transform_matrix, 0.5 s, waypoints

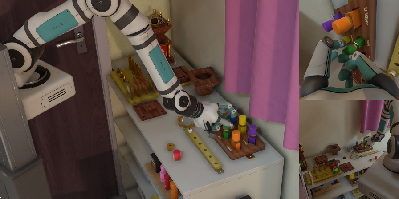R 511 -480 87, 69 -27 -67, 16 96 -23, 30, tips 0 -26 147, -22 7 87, -9 -14 111, -15 21 147, -39 -13 146. Base. Camera -594 -1286 1115, 57 61 -55, 69 -72 -8
matrix: -0.705 0.155 0.692 0.511 -0.056 0.960 -0.273 -0.480 -0.707 -0.231 -0.669 0.087; gripper: 0.030; thumb: 0.000 -0.026 0.147; index: -0.022 0.007 0.087; middle: -0.009 -0.014 0.111; ring: -0.015 0.021 0.147; little: -0.039 -0.013 0.146
base: 0.000 0.000 0.000

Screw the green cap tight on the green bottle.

matrix: -0.553 -0.412 0.724 0.512 -0.442 0.882 0.165 -0.484 -0.706 -0.229 -0.670 0.087; gripper: 0.033; thumb: 0.000 -0.027 0.147; index: -0.020 0.007 0.093; middle: -0.012 -0.016 0.105
